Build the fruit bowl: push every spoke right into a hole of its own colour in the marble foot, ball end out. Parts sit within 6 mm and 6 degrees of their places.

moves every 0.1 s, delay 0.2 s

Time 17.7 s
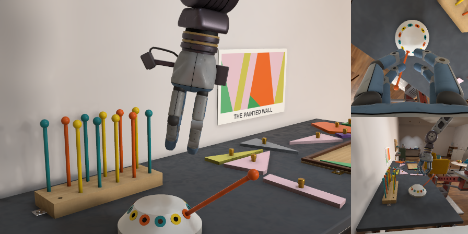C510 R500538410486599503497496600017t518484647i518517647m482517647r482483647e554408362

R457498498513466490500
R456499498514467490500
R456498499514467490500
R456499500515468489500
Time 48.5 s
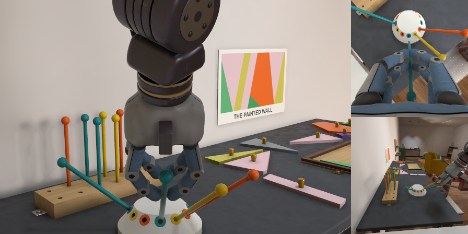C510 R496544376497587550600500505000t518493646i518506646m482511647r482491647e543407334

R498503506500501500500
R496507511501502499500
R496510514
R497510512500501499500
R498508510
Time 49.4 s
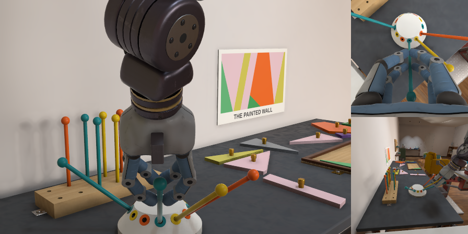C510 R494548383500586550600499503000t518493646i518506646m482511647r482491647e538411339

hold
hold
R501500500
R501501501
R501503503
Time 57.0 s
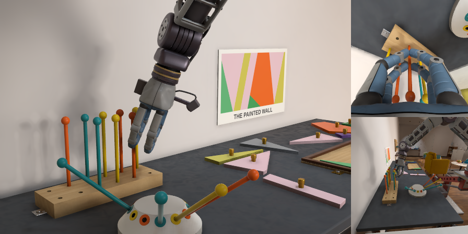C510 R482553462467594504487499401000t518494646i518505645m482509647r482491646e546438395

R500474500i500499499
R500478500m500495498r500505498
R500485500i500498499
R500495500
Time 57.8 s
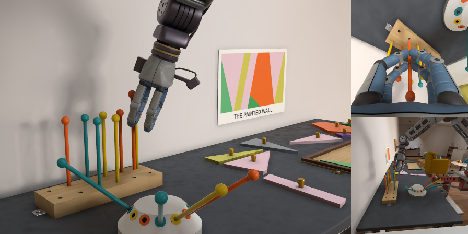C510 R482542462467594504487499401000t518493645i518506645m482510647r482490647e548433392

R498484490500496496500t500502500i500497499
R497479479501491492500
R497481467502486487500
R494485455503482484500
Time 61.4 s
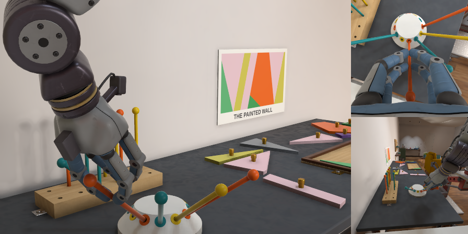C510 R479549386524586545588500453000t518493646i518506646m482510647r482490647e524423342

R501501502
R501503503
R502504505
R503507507
R505509509
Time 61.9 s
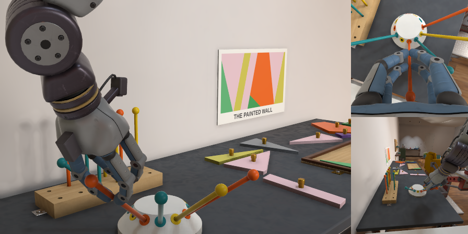C510 R479550387524586545588500453000t518493646i518506646m482510647r482490647e523423342

R505509509
R504506507
R503504505
hold
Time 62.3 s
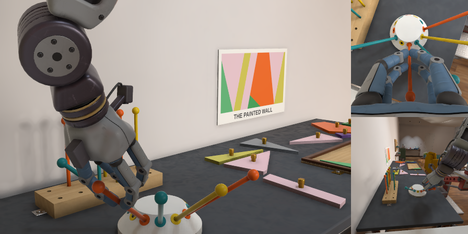C510 R481553391524586545588499453000t518493646i518506646m482510647r482490647e523425345

R501501501
hold
hold
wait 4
Rt500499500i500501500m500498499r500502499
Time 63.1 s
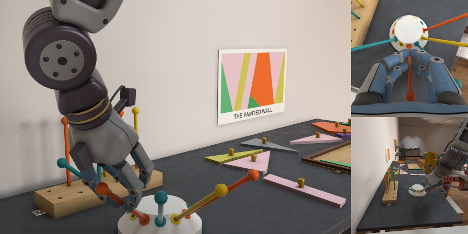C510 R482554391524586545588500453000t518493646i518506646m482510647r482490647e522425345

Rt500494501i500507501m500503500r500497500
Rt500491501i500510501m500506500r500494500
Ri500509501m500506500r500494500
hold
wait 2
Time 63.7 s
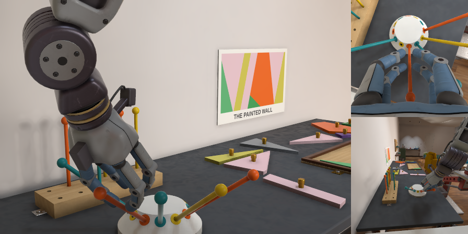C510 R482554391524586545588500453016t518484647i518516647m482516647r482484647e522425345

R499498500
R499489500
R499479501500501500500
R499471506497506503500
R498468512493511508500
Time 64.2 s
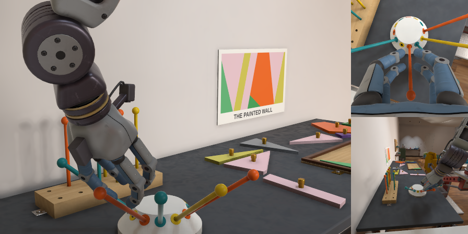C510 R482549391524586545588500453017t518484647i518516647m482517647r482483647e525423345

R497469522490518513500
R496474531488523516500
R498483541487526518500
R501489547488527518500
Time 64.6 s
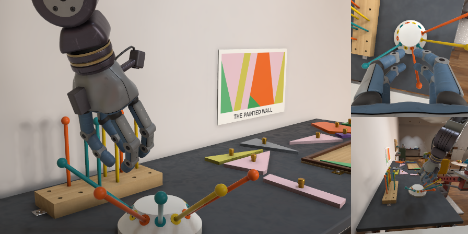C510 R480538399518594529574506433017t518484647i518517647m482517647r482483647e534417351

R505494552489527517500
R507496555491527517500
R509498557492526517500
R510500557493526517500
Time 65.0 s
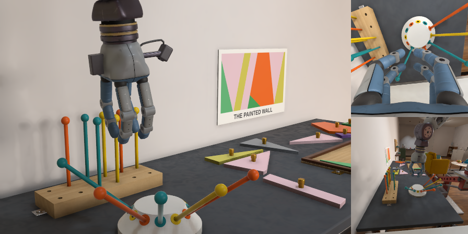C510 R481534419501600509542508409017t518484647i518517647m482517647r482483647e542417365

R510503556493525518500
R510507553494524518500
R508513544495520515500
R504517534497516512500
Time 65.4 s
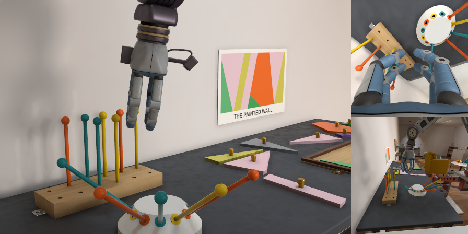C510 R484536442478598503505504400017t518484647i518517647m482517647r482483647e549421379

R497519522499511508500
R493518514500507505500
R489516507
R490513503
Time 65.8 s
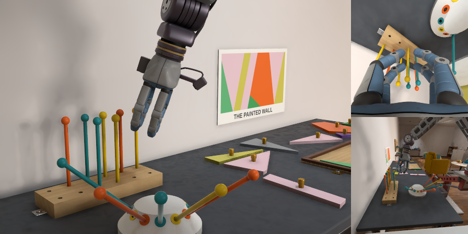C510 R484543452467594504487500401017t518484647i518517647m482517647r482483647e549427387

R493507500
hold
hold
hold
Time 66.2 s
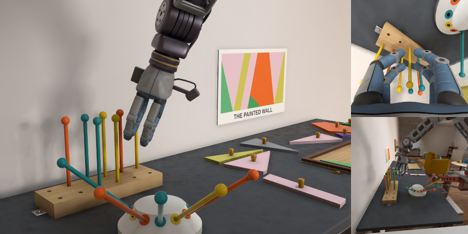C510 R481546453466594505487500401017t518484647i518517647m482517647r482483647e547430389

R495504500499500500500
R490509501
R486514502
R486513502
R488512502
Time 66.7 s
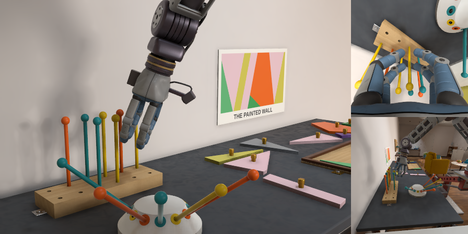C510 R478549453466594504487500401017t518484647i518517647m482517647r482483647e545434390

R491509501500500500500
R495506500
R497503500
hold
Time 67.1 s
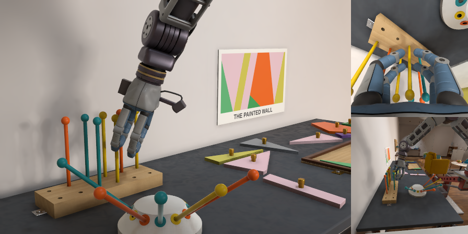C510 R474553454467594504487499401017t518484647i518517647m482517647r482483647e542438391

hold
R500500500t500503500i500498500m500498500r500502500
Rt500506500i500495500m500494500r500505500
Ri500495500
Rt500506500i500494500m500494500r500505500
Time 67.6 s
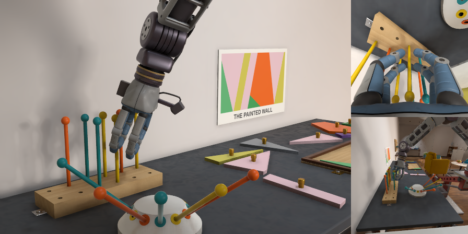C510 R473554454467594504487499401013t518486647i518515647m482515647r482485647e542438391

Rt500506500i500494500m500494500r500505500
Rt500506500i500494500m500494500r500505500
Ri500494500m500499500r500501500
R500497500t500502499i500496498m500495498r500505498
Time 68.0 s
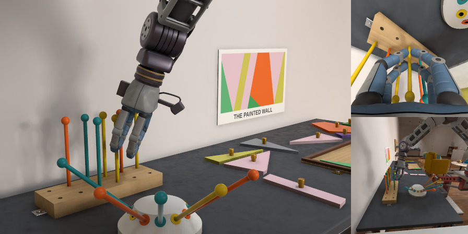C510 R473553454466594504487499401000t518494647i518508647m482510648r482489647e542438391

R500492500t500506496i500491495m500489494r500511495
R500484500t500503498i500496497m500493497r500506497
R500478500
R500475500
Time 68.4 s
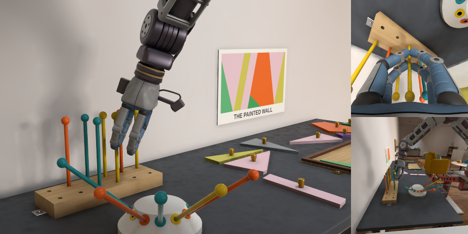C510 R473550454467594504487499401000t518495646i518507646m482509647r482489647e542436391

R500477500r500506498
R500486500
hold
hold
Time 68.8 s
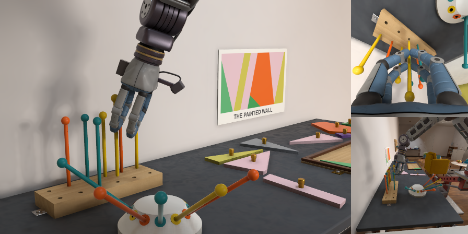C510 R473542454467594504487500401000t518494646i518507646m482509647r482489647e544432388

hold
hold
R499492495499499499500t500502499
R498483488499497496500
